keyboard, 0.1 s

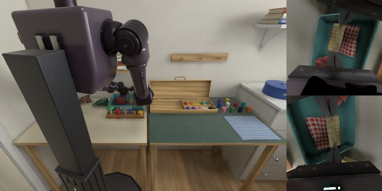R -32 603 1047, -3 83 56, 5 -56 83, 2. L -142 599 1051, 22 80 55, 12 54 -83, 3. Base. Camera 1482, -1 48 88, 100 2 0

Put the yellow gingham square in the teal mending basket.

R> f7 s6 k2 z2 L> f7 s6 k2 z3
